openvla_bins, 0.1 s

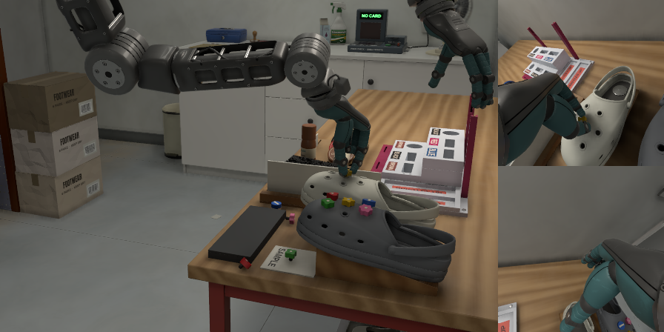R 374 -135 1008, 4 89 45, 51 37 -78, 96, tips 15 -12 123, 21 106 124, 4 106 125, -13 107 122. L 185 3 1052, -3 98 22, -79 11 -61, 4, tips 16 -34 125, 16 -61 126, 6 -44 68, -10 -41 61. Base. Camera 476, 0 -95 -32

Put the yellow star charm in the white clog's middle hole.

128 128 128 128 128 128 255 128 128 128 128 128 128 128 128 128 128 128 128 128 128 128 128 128 128 6 128 130 128 128 126 128 128 128 128 128 128 128 128 128 128
